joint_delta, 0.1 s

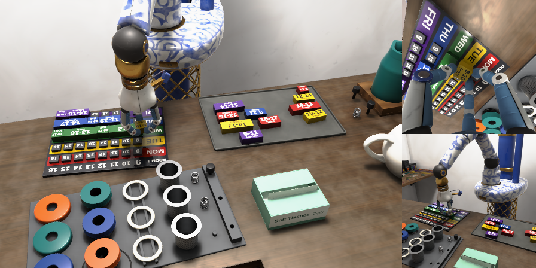R joints -15 44 -20 96 17 50 -30, 533 -1 67, -10 -1 -100, 95 29 -10, 25, tips 0 -34 146, 12 7 146, -12 7 147. Torso joints 495. Base. Camera 1272 171 706, -75 -2 -66, -4 100 1

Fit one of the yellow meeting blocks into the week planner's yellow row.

R511519490487518497537486t500508498i498495498m502494498 B500500500
